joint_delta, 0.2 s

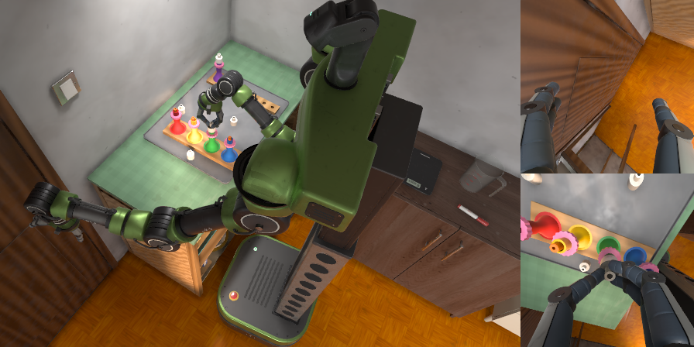R joints 10 -6 126 18 -84 155, 462 -250 179, 1 0 -100, -94 -33 -1, 3, tips 0 -10 145, 12 10 146, -12 10 146. L joints 12 36 64 0 -111 0, 706 355 145, 47 10 -88, -86 -18 -48, 126, tips 0 75 145, 12 -74 147, -12 -74 147. Torso joints 718. Base. Camera 4 596 1325, 14 -53 -84, -92 -39 9

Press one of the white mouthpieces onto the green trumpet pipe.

R500493481501521492497t500504498i500497499m500496499 L499502496500501501500 B500500500
